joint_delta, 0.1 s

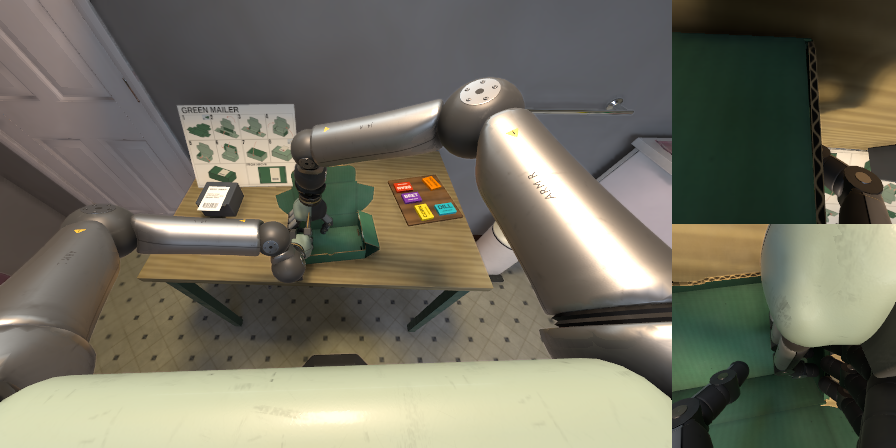R joints 99 -1 -116 80 -59 13 81, 534 70 881, 1 10 -99, -4 99 10, 66, tips 0 -42 145, 23 41 147, 0 41 147, -23 40 147. L joints 69 32 -104 116 -59 -76 71, 537 109 838, 76 4 -65, -5 100 0, 3, tips 0 16 144, 23 -7 146, 0 -6 143, -23 -4 143. Torso joints 742. Base. Camera 128 -1 1459, 59 -2 -80, -3 -100 0

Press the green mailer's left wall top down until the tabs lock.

R483491490478504501489499t500500500i500499500m500499500r500501500 L510499485497515506498497t500481492i500506498m500514492r500515492 B500500500
